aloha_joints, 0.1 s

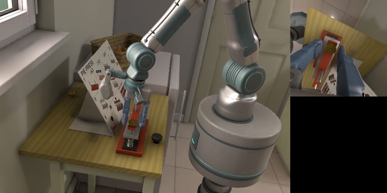R joints -29 21 120 -4 33 116, 449 222 144, 10 1 -99, 99 11 10, 46. Torso joints 170. Base. Camera 348 1070 710, 5 -88 -47, -99 -11 11
[-0.509, 0.372, 2.098, -0.073, 0.578, 2.026, 0.51, 0.170, 0.000, 0.000, 0.000]

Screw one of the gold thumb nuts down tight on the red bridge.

[-0.505, 0.368, 2.105, 0.020, 0.558, 1.432, 0.51, 0.170, 0.000, 0.000, 0.000]
